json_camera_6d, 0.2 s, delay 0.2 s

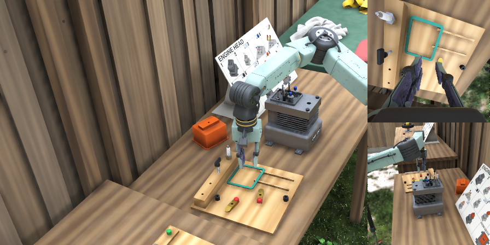R 206 121 1514, 12 82 56, 96 5 -27, 28. Base. Camera 1088, -11 -82 -56
{"arm": {"position": [0.206, 0.121, 1.514], "rotation": [0.251, -0.571, 0.782, 0.961, 0.048, -0.273], "gripper": 0.028}, "base": [0.000, 0.000, 0.000]}

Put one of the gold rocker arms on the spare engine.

{"arm": {"position": [0.155, 0.210, 1.485], "rotation": [0.590, -0.506, 0.629, 0.799, 0.257, -0.543], "gripper": 0.028}, "base": [0.000, 0.000, 0.000]}
